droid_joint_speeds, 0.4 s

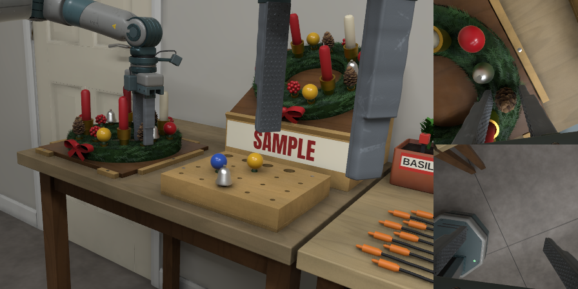R joints -19 124 26 120 -60 77 -140, 456 -393 269, 0 0 -100, 0 -100 0, 128. L joints 104 66 -114 118 -90 78 -118, 503 386 68, 0 0 -100, 20 -98 0, 44. Torso joints 614. Base. Camera 244 -697 358, 38 89 -26, 92 -38 4

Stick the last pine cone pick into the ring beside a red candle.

[0.00, 0.00, 0.00, 0.00, 0.00, 0.00, 0.00, 0.00, 0.26, -0.05, 0.08, -0.10, 0.26, 0.24, -0.08, 0.65, 0.000, 0.000, 0.000, 0.000]
